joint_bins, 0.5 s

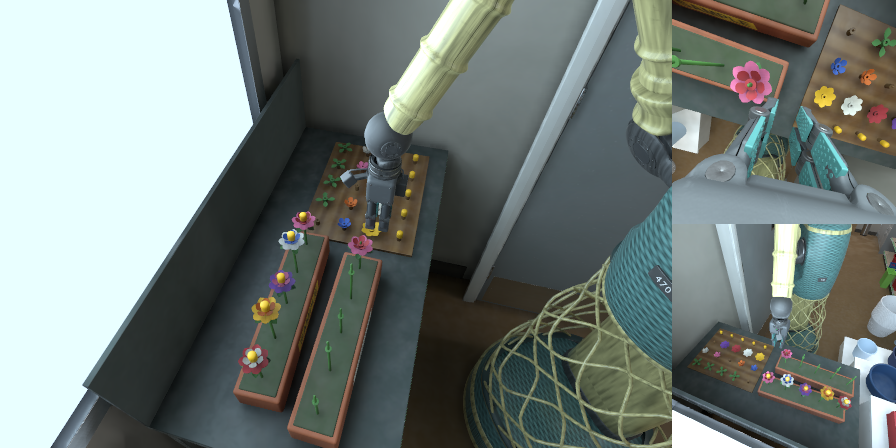R joints 151 7 -10 124 -2 -25 16, 594 -333 210, 1 0 -100, -45 -89 0, 27. Torso joints 638. Base. Camera 808 222 912, -13 -62 -78, -97 22 -2

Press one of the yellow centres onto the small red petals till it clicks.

112 148 107 151 117 171 114 62 128 128 128 128
